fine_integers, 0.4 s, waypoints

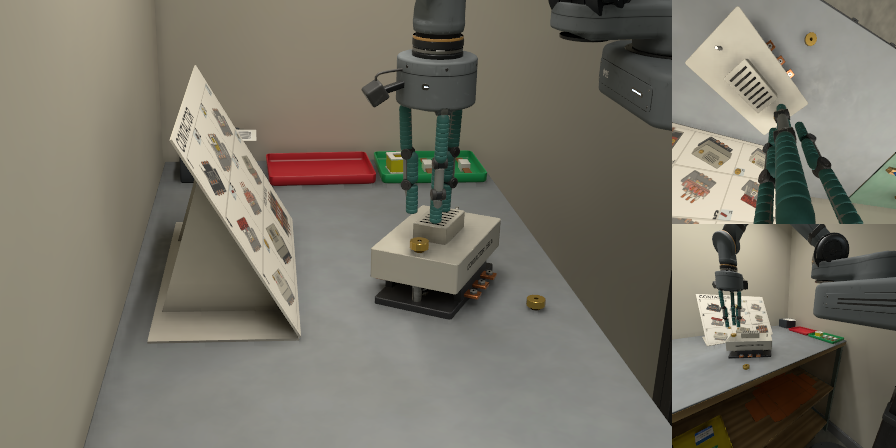R 487 269 997, -1 0 -100, -90 44 1, 36. Base. Camera 722 1446 1427, -9 -93 -36, -100 9 1
48746,26941,99745,16663,-26588,-108,3553,0,0,0

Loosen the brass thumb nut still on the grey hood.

49876,26861,97859,14115,-28079,-23,3554,3,2,0
